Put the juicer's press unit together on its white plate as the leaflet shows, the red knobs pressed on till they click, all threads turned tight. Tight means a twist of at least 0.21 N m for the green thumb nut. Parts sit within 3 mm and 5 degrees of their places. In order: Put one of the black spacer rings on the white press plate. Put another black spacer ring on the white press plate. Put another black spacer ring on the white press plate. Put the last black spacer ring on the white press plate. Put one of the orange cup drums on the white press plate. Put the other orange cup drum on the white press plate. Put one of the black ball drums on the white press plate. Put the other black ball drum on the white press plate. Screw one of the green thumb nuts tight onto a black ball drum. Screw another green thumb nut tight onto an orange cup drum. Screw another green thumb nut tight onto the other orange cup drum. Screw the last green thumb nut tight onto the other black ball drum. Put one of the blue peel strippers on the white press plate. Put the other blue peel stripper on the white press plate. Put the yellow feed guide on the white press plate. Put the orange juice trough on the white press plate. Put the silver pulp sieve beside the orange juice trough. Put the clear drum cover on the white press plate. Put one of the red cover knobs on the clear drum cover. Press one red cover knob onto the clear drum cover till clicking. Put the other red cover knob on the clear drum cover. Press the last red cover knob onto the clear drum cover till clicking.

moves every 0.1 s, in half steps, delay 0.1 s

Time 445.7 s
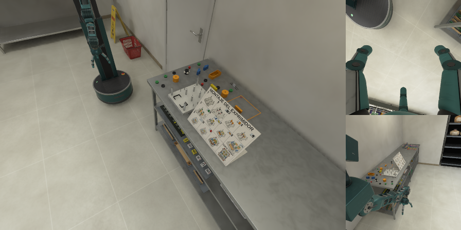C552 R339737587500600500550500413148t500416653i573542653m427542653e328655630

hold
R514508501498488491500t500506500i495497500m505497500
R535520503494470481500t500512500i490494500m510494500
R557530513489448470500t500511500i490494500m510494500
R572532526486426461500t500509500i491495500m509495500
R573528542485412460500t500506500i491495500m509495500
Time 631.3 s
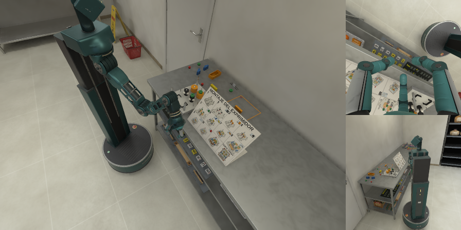C552 R509715384500600500447500585045t500469652i527515652m473516652e461705423

B465502445
B462502440
B459502436
R498498502 B457503433
R498500500 B455503428
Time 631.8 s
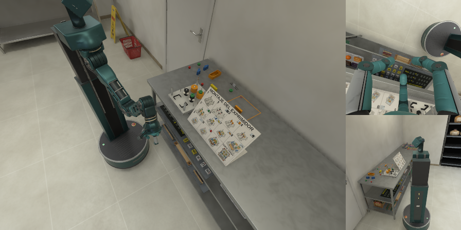C552 R475715374500600500465500594045t500469652i527515652m473516652e436705422

R498500500 B453503426
B451504423
B449504419
B448504418
B447504418
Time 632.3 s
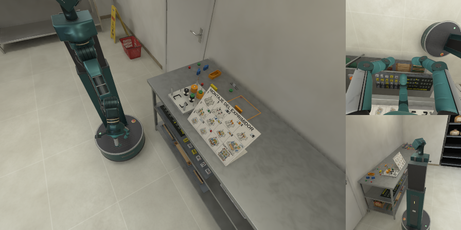C552 R426715371500600500493500600045t500469652i527515652m473516652e403705429

B446505415
B445505413
B444505413
B444505414
B444505413
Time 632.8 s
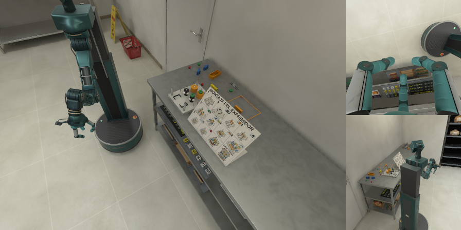C552 R373715386500600500524500597045t500469652i527515652m473516652e369705448

B445505414
B446505415
B446505416
B447505418
B449505421
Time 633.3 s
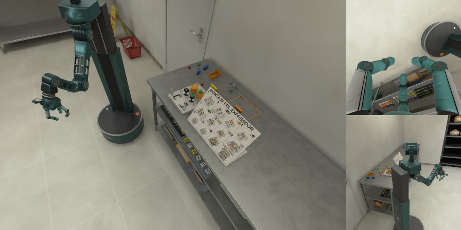C552 R327715416500600500554500584045t500469652i527515652m473516652e343705476

B450505423
B452504426
B454504430
B457504433
B459504437
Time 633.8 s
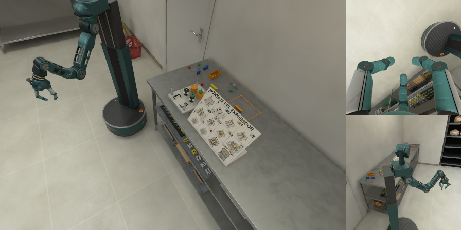C552 R296715455500600500576500565045t500469652i527515652m473516652e328705508

R501500498 B462503443
B464503448
B467502453
B470502458
R501500498 B474502464
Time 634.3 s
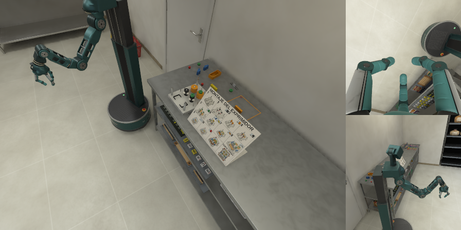C552 R280715491500600500589500546045t500469652i527515652m473516652e323705535

B477501468
R501502496 B480501475
B484501479
B488501483
R500500498 B491501488
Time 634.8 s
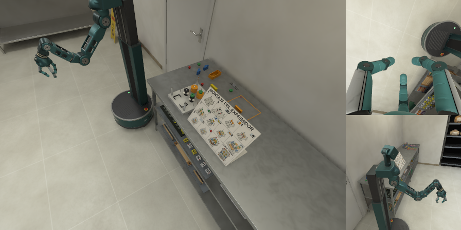C552 R275715512500600500594500535045t500469652i527515652m473516652e324705550

B495501492
B497501496
B493501493
B483501487
B472501483
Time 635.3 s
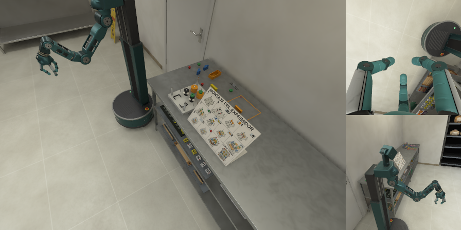C552 R275715517500600500595500532045t500469652i527515652m473516652e325705555

B462501482
B453501478
B445501473
R502500500 B439501469
R500500502 B434501464
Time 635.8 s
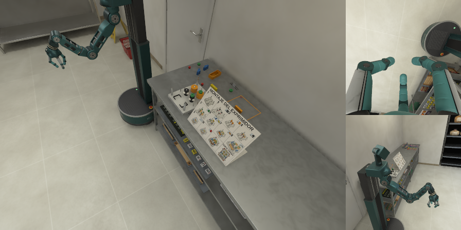C552 R282715542500600500598500521045t500469652i527515652m473516652e335705574

B432501461
B431501459
B432502458
B435501459
B440501462
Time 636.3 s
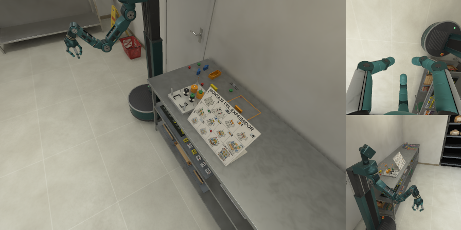C552 R302715580500600500600500506045t500469652i527515652m473516652e359705603

B446501465
B454501468
B463500476
R497502497 B472500482
B483500488
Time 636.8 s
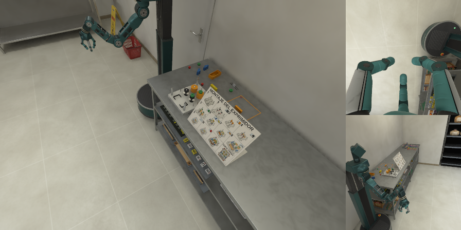C552 R321714607500600500600500494045t500469652i527515652m473516652e380705622

hold
B499499501
R495504497 B501499507
B500499514
B500499521
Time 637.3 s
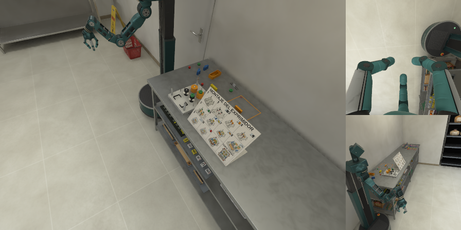C552 R324715609500600500600500493045t500469652i527515652m473516652e384705624

R504498499 B500499527
B500499533
B500499539
B500499545
B500499550
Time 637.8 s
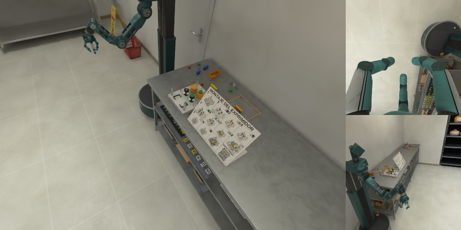C552 R330715594500600500600500504045t500469652i527515652m473516652e388705616

R502498498 B500499555
B500499560
B500500564
B500500568
B500500572
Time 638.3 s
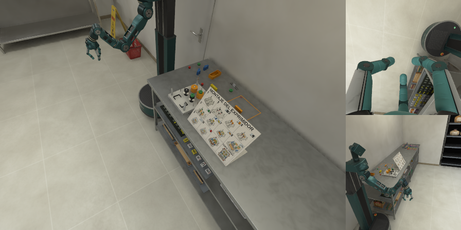C552 R346715568500600500597500525045t500469652i527515652m473516652e397705601

R502500500500498500500 B500500576
B500500579
B500500582
B500500584
B500499585
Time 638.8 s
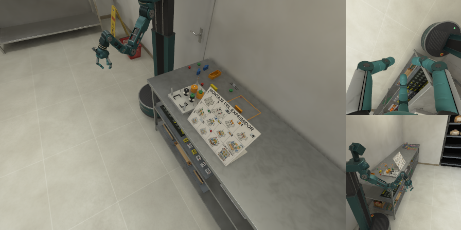C552 R374715539500600500586500551045t500469652i527515652m473516652e415705586

R500500500 B500499587
B501499588
B501499589
B500499589
B500499589
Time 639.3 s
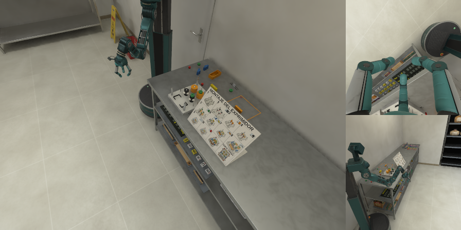C552 R415715517500600500566500576045t500469652i527515652m473516652e439705574

B500499588
B501499587
B501499585
B501499583
B500499580
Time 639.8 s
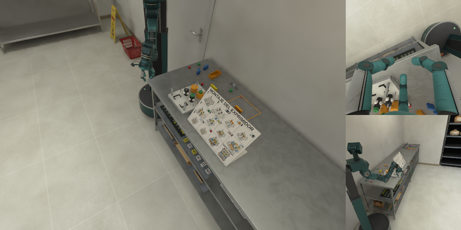C552 R461715509500600500538500592045t500469652i527515652m473516652e465705571

B500499577
B500499573
B501499570
B501499566
B501499562
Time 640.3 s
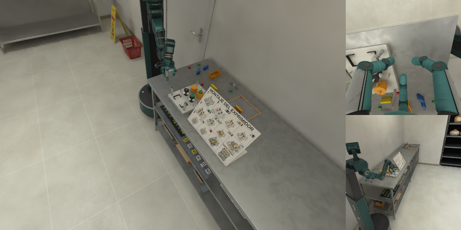C552 R501715514500600500511500599045t500469652i527515652m473516652e488705575

B501499557
R498500500 B501499552
B500499547
B500499541
B501499535
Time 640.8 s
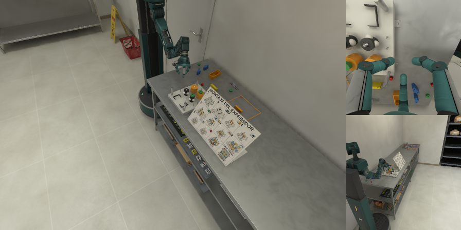C552 R529715525500600500491500600045t500469652i527515652m473516652e504705582

B501499529
R498500498 B501499524
R498500498500502500500 B500499518
B500499512
hold
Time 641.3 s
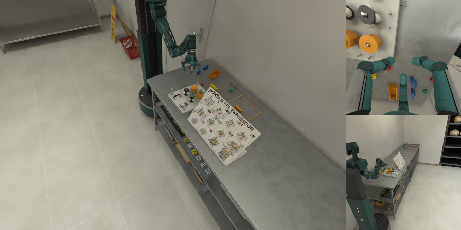C552 R541715532500600500481500598045t500469652i527515652m473516652e511705586

hold
hold
B500500500 E496500
E476500
E445500
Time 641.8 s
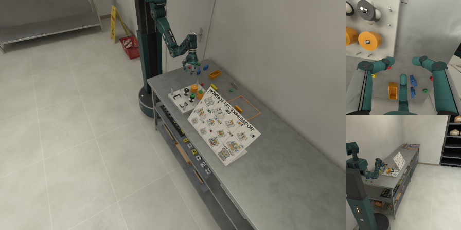C552 R542715533500600500481500598045t500469652i527515652m473516652e512705587

E410500
E381500
E364500
E361500
E373500
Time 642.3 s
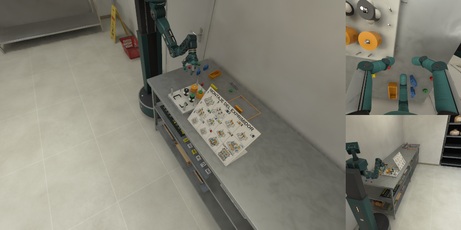C552 R542715533500600500481500598045t500469652i527515652m473516652e512705587

E398500
E434500
hold
hold
hold
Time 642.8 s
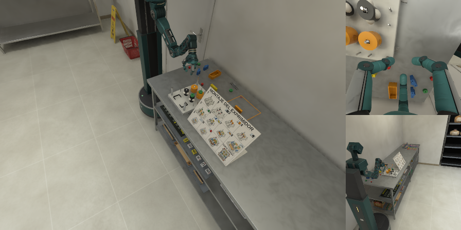C552 R542715533500600500481500598045t500469652i527515652m473516652e512705587

hold
hold
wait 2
B507500500
B521500500
B534500503
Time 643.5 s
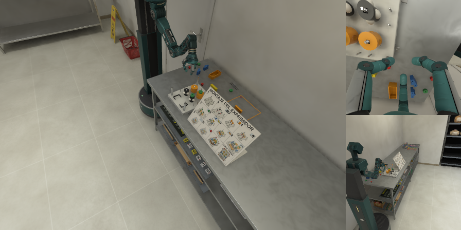C552 R542715532500600500481500598045t500469652i527515652m473516652e512705586

B536501507
B526501507
hold
hold
hold
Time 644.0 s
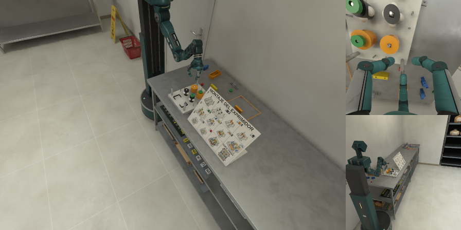C552 R552716519500600501480499598045t500469652i527515652m473516652e520705575

hold
hold
hold
hold
hold
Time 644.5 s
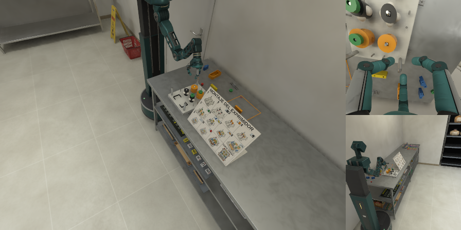C552 R550715521500600500480500598045t500469652i527515652m473516652e519705575

R507494525 B500500500
R523496545
R538502565500498500500
R545506579500496500500
R545516589500494500500
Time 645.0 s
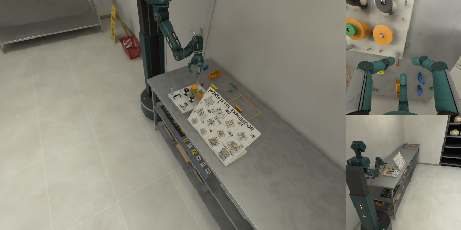C552 R554715529500600500480500598045t500469652i527515652m473516652e522707579

R540526590502494501500
R535536590502494501500
R534538589500492500500
R533536590500492500500
R529534592502492501500
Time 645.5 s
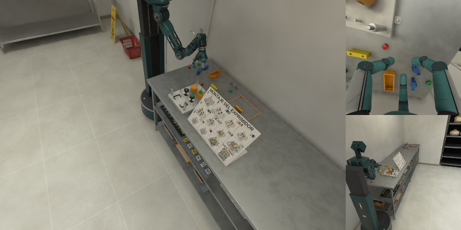C552 R565722553500600499474501597045t500469652i527515652m473516652e525714595

R525534595503490499500
R520534594501488498500
R516534593500488500500
R512534596500488500500
R509534596500488500500
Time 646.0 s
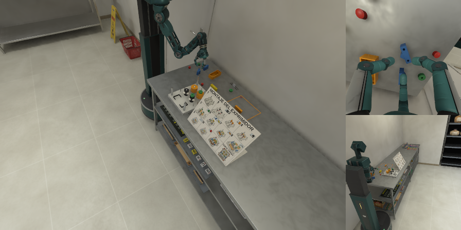C552 R571731577500600499465501594045t500469652i527515652m473516652e522721610

R508534595502488501500
R504532590502488501500
R502530582503490499500
R500524563501492498500
R501518544500494500500
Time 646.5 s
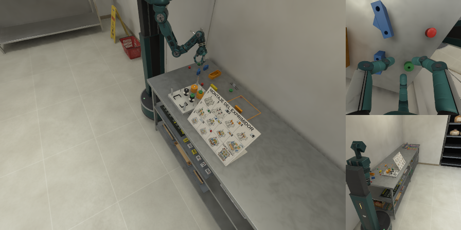C552 R573739601500600499456501590045t500469652i527515652m473516652e516726623

R500510524502496501500
hold
hold
hold
hold
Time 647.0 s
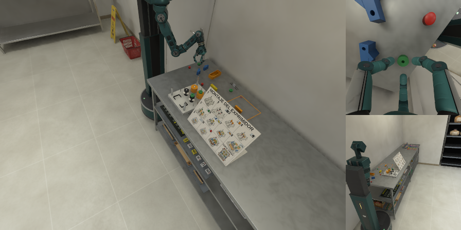C552 R573742608500600500453500588045t500469652i527515652m473516652e514727625

R499512497
R499524494t500502500i498499500m502499500
R498528496
R498524499t500506499i492496498m507496498
R500518500t500501500i500500501m500500501
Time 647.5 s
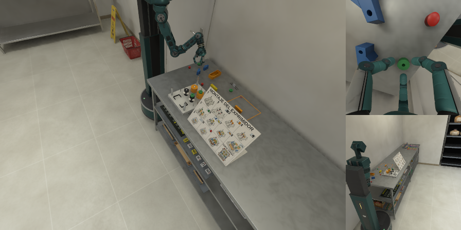C552 R573746607500600500453500588043t500470652i526515652m474515652e512728625

R500510500t500504499i495497499m505497499
R500504500t500501501i500500501m500500501
Rt500504500i496498500m504498500
Rt500503501i497498501m503498501
Rt500505500i496498500
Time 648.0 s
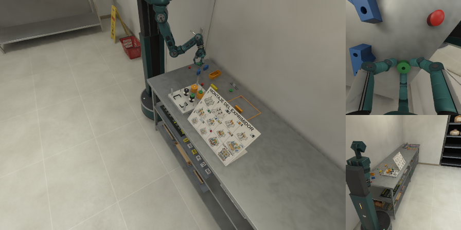C552 R573748607500600500453500588034t500474652i521512652m478513652e510728625

Rt500504500i496498500m504498500
R499496497t500505500i499500500m502499500
R497480486500502500500t500504498i494496497m507496497
R494460469500504500500t500509496i487493494m513493494
R489452442500510500500t500513493i482490490m518490490
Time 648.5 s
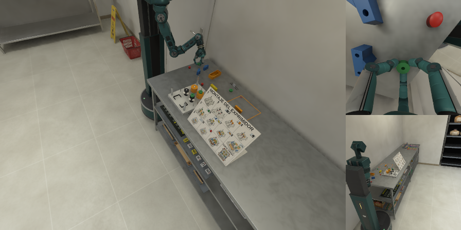C552 R572747606500600500453500588027t500479653i519511653m480511653e511728624

R483452415500514500500i483491491
R479456400500516500500
R478458398500518500500
R478458398498516499500t500511495
R478460398497516501500
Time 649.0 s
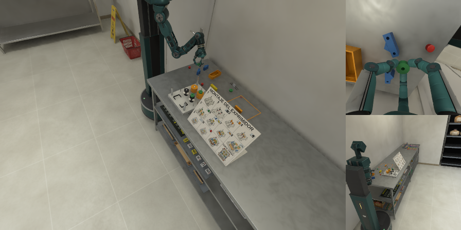C552 R568735585500600501465500594025t500479652i518510652m482511652e518724615

R479462400499514502500
R480462399499512502500
R478462398500512500500
R478460398498512499500
R478460398498510499500
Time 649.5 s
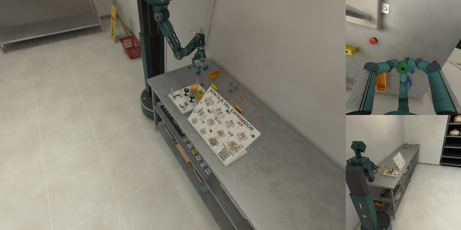C552 R562724558500600500477500597025t500479652i517510652m482511652e523717598

R478462398497508501500
R478464398499506502500
R478468398500506500500
R478486395498506499500
R478506395498504499500
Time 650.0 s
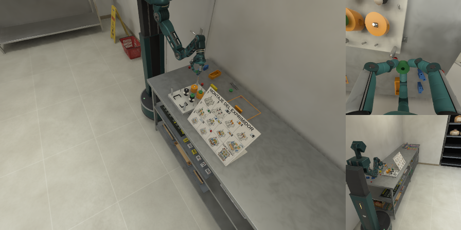C552 R557715531500600501484499599025t500479652i517510652m482511652e524706580

R480524402
R482534413498502499500
R487540438
R492536463
R499522484
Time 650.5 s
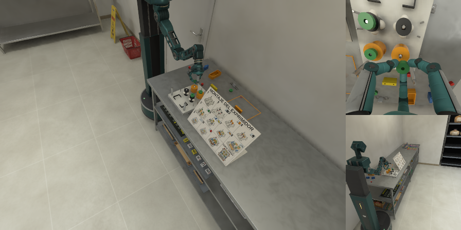C552 R551720507500600501486499599025t500479652i517510652m482511652e519700569

R501508496
hold
hold
R501502503
R501506503
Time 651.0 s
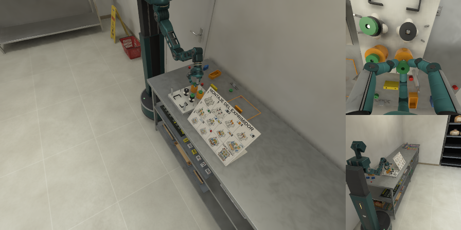C552 R551723505500600500486500599025t500479652i517510652m482511652e518700569

R499508502
R500510500
R500510500
R500510500
R500510500
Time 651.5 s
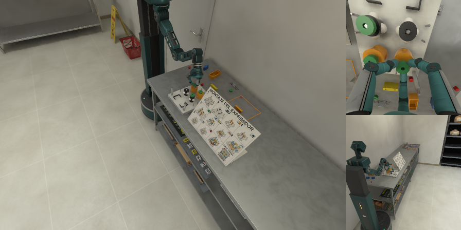C552 R551725505500600500486500599025t500479652i517510652m482511652e518701570

R499510502
R500506500
hold
hold
Rt500506497i492496496m509495496
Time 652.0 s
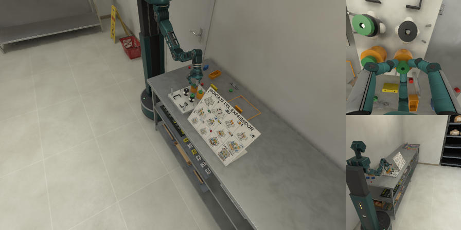C552 R551727505500600500486500599026t500478652i518510652m481511652e517702571

Rt500499500i499500500m501500500
R503500499i501500500m499500500
Rt500499500i501501500m499501500
R503500499t500498500i501501500m498501500
R502500504t500497500i502501500m498501500
R497500532t500492500i508504500m493504500
R487500551i508505500
R465500512t500497500i506503500
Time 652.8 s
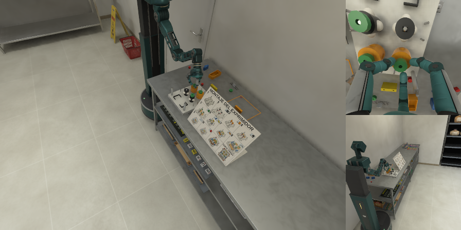C552 R551727508501600499486501599042t500466653i523514652m476514652e517703572

R452502457t500507498i502501500
R494500428t500509498
R550500435t500503499
R578500486t500501500m508496498
R568504547m507496498
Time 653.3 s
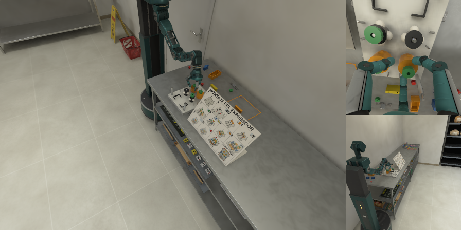C552 R552727499500600500486500599048t500469652i527516652m470517653e517698567

R509500579m502499500
R457500577i490494498
R424500511
R427504447i498499500
R480504423t500512498
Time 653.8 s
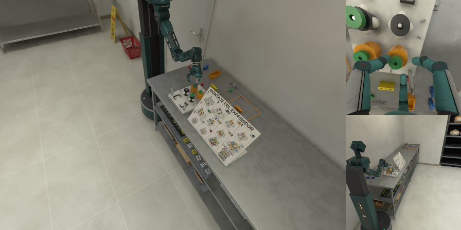C552 R548727508500600499485501599049t500463653i527515652m473516653e516706574

R545498434t500503499
R576498489
R570502550t500499500m508495498
R511502580m502499499
R456500574
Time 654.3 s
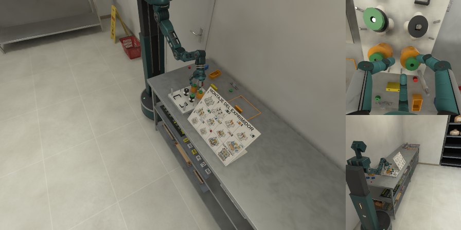C552 R557727505500600500486500599051t500469652i535520654m473515652e520698569

R426498510i494497498
R427502447i498499499
R480502423t500512498
R545498434t500504499i501500500
R578500488t500501500m509495499
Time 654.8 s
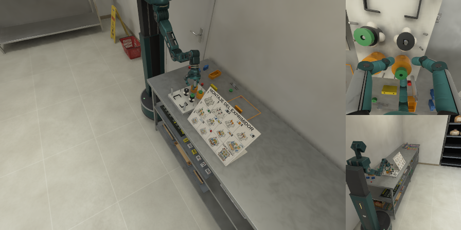C552 R548727501501600501485499599052t500469652i526515652m464521654e515702569

R570502550t500499500m509495498
R509502579m503499499
R456500574i490494499m501500500
R424498511m499501500
R429502449i498499500m499501501
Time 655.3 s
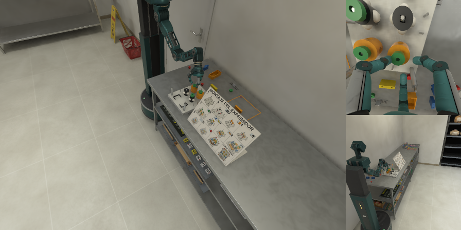C552 R552727511501600498485502599053t500458654i528516653m474515652e518705574

R482502424t500512498
R547498435t500504499
R577500487t500501500m508495498
R571504549t500499500m508495498
R509502579m502499499
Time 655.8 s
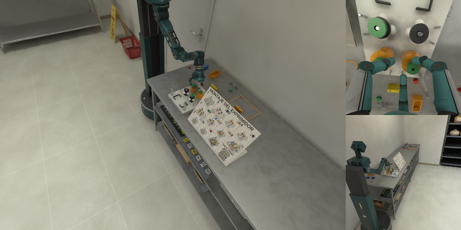C552 R555727500499600500486500599049t500470652i531518653m472516653e519697567

R456500574
R424498511
R429502449
R482502424t500512498
R547498435t500503500
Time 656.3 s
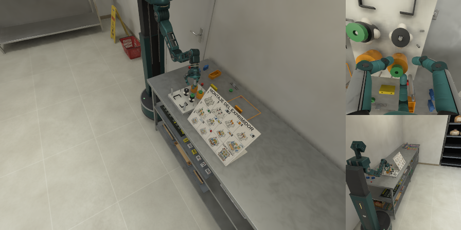C552 R545727504500600501486499599050t500468652i527516653m469518653e514705571

R578500488m509495499
R571502549t500499500m509495498
R509502579m503499500
R456502574
R426500512i494496498m499501500
